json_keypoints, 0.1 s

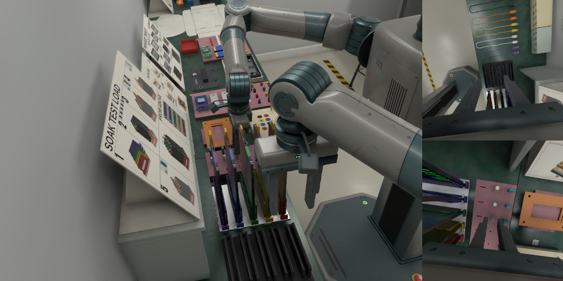R 543 -159 77, 8 -1 -100, -6 -100 0, 26. L 542 325 355, 0 0 -100, 100 -6 0, 60. Camera 720 712 893, -8 -75 -65, -97 20 -11
{"right": {"points": [532.7, -158.6, 196.1, 544.0, -136.7, 76.5, 541.3, -182.2, 76.6]}, "left": {"points": [542.5, 324.9, 474.6, 582.6, 322.5, 354.6, 502.3, 327.0, 354.6]}}

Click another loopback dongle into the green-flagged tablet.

{"right": {"points": [532.3, -158.8, 194.1, 543.9, -137.0, 74.5, 541.1, -182.5, 74.6]}, "left": {"points": [542.5, 324.9, 474.7, 582.6, 322.4, 354.7, 502.3, 327.0, 354.7]}}
